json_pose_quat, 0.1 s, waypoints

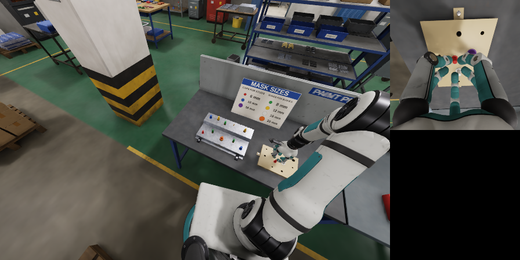R 489 -233 89, 2 0 -100, 33 -94 1, 28, tips 0 -22 147, 21 -7 146, 13 18 146, -13 18 146, -21 -7 147. Base. Camera 14 202 866, 57 14 -81, 24 -97 0
{"arm": {"position": [0.489, -0.233, 0.089], "rotation": [0.003, 0.986, 0.168, 0.011], "gripper": 0.028, "thumb": [0.000, -0.022, 0.147], "index": [0.021, -0.007, 0.146], "middle": [0.013, 0.018, 0.146], "ring": [-0.013, 0.018, 0.146], "little": [-0.021, -0.007, 0.147]}, "base": [0.000, 0.000, 0.000]}

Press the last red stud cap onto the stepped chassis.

{"arm": {"position": [0.486, -0.247, 0.066], "rotation": [0.002, 0.987, 0.160, 0.002], "gripper": 0.029}, "base": [0.000, 0.001, 0.000]}
